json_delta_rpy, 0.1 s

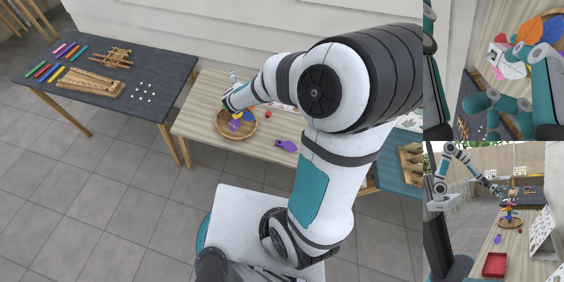R 609 202 1042, 78 -6 -62, -45 62 -64, 93, tips 0 -107 138, 35 -12 146, -12 -17 93, -22 30 147, -97 -31 140. Camera 5 203 1649, 47 11 -88, 23 -97 0

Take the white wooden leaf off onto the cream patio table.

{"arm": {"position": {"x": 5.3, "y": -0.7, "z": -3.0}}}
